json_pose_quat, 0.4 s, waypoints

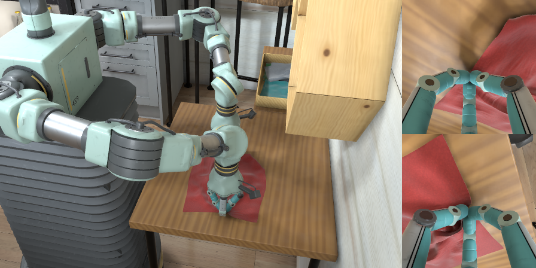R 533 -123 19, 0 0 -100, -84 -55 0, 0, tips 0 -9 145, 5 4 143, -7 5 143. L 495 122 21, 0 0 -100, 89 -45 0, 1, tips 0 9 145, 7 -2 144, -8 -4 145. Base. Camera 621 -846 846, -16 77 -62, 98 21 0
{"right": {"position": [0.533, -0.123, 0.019], "rotation": [0.000, -0.880, 0.475, 0.001], "gripper": 0.000, "thumb": [0.000, -0.009, 0.145], "index": [0.005, 0.004, 0.143], "middle": [-0.007, 0.005, 0.143]}, "left": {"position": [0.495, 0.122, 0.021], "rotation": [0.002, 0.852, 0.524, 0.001], "gripper": 0.001, "thumb": [0.000, 0.009, 0.145], "index": [0.007, -0.002, 0.144], "middle": [-0.008, -0.004, 0.145]}, "base": [0.000, 0.000, 0.000]}

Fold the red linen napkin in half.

{"right": {"position": [0.529, -0.125, 0.052], "rotation": [0.000, -0.881, 0.472, 0.002], "thumb": [0.000, 0.001, 0.140], "index": [-0.004, -0.003, 0.137], "middle": [0.002, -0.001, 0.138]}, "left": {"position": [0.495, 0.122, 0.054], "rotation": [0.002, 0.848, 0.530, 0.000], "gripper": 0.000, "thumb": [0.000, 0.001, 0.141], "index": [-0.005, 0.003, 0.137], "middle": [0.006, 0.004, 0.136]}}
